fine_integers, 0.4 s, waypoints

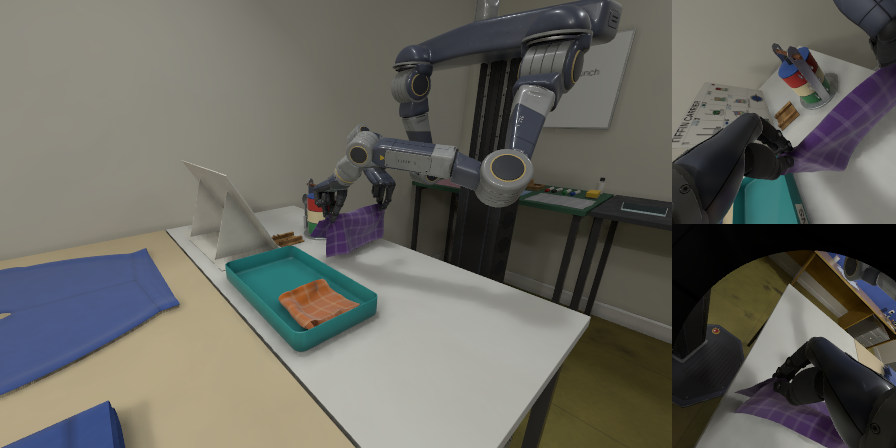R 241 -144 138, 0 -4 -100, -4 100 -4, 0, tips 15 38 125, 24 47 125, 6 48 126, -10 43 56, -22 41 51. L 450 -126 140, 9 -7 -99, -5 100 -7, 0, tips 15 -39 125, 24 -50 125, 6 -48 126, -10 -43 56, -22 -42 51. Base. Camera 901 588 399, -52 -79 -32, -84 55 0
24054,-14417,13760,659,-31390,559,0,1545,3763,12476,2385,4743,12480,648,4795,12569,-977,4273,5591,-2188,4140,5113,44992,-12563,13953,-756,30532,-1091,0,1500,-3933,12471,2384,-5026,12524,635,-4835,12615,-1003,-4331,5578,-2167,-4178,5080,0,0,0

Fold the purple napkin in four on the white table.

24250,-16331,14934,665,-31385,842,22,2205,8343,9677,1557,2567,11256,251,2581,11031,-985,4291,5560,-2126,4064,5149,45085,-14404,14934,-787,30446,-1672,0,2186,-8505,9670,1710,-2823,11318,321,-2559,10949,-1018,-4359,5555,-2129,-4177,5081,3,-4,-2
